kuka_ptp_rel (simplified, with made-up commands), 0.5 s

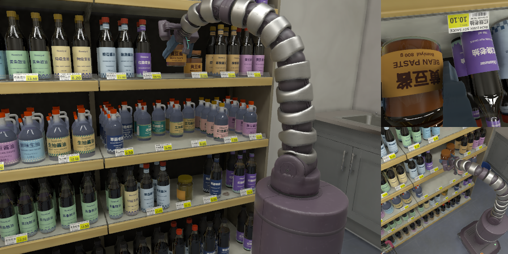R joints -28 3 -3 16 -17 16 26, 641 266 1314, 84 16 -51, -19 98 1, 102. Torso joints 56. Camera -676 675 1303, 90 -36 -24, -37 -93 1

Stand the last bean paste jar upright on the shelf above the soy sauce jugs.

PTP_REL {A1 -0.40, A2 4.85, A3 2.41, A4 -3.98, A5 -3.25, A6 0.25, A7 -2.53}
GRIP(92.2)
